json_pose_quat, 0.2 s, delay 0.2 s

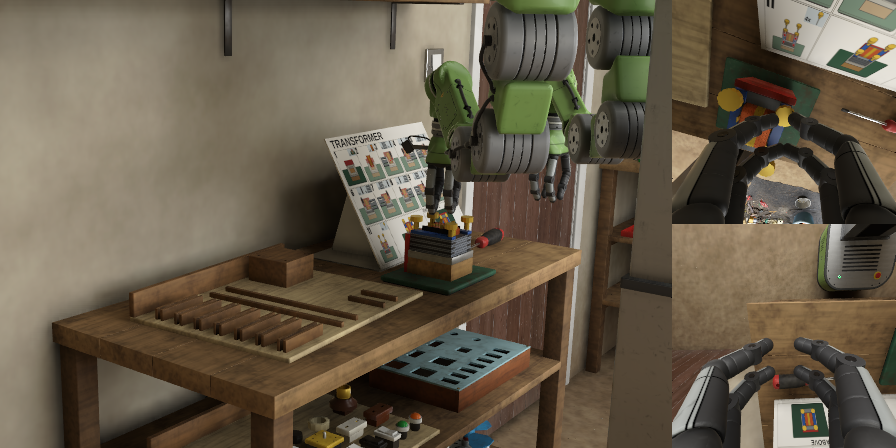R 331 -504 135, 0 0 -100, 0 100 0, 22, tips 18 -19 147, 18 19 147, -18 19 147, -18 -19 146. L 429 -195 139, 0 0 -100, 29 -96 0, 9, tips 21 12 145, 18 -13 146, -18 -5 143, -18 5 143. Base. Camera -513 1476 536, 57 -79 -22, -81 -59 2
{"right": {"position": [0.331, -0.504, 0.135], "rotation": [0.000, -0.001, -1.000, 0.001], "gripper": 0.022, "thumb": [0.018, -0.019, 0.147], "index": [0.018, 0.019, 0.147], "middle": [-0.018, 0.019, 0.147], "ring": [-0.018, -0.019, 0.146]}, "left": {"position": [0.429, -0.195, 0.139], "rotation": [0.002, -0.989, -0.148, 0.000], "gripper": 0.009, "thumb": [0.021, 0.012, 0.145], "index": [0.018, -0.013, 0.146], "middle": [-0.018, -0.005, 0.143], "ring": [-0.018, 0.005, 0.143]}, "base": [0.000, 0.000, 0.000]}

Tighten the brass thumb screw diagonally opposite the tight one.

{"right": {"position": [0.332, -0.504, 0.135], "rotation": [0.001, -0.001, -1.000, 0.000], "gripper": 0.023, "thumb": [0.018, -0.020, 0.146], "index": [0.018, 0.020, 0.147], "ring": [-0.018, -0.019, 0.147]}, "left": {"position": [0.430, -0.193, 0.136], "rotation": [-0.002, -0.998, -0.056, 0.004], "gripper": 0.000, "thumb": [0.019, -0.013, 0.131], "index": [0.018, 0.024, 0.121], "middle": [-0.018, 0.024, 0.123], "ring": [-0.018, -0.023, 0.124]}}
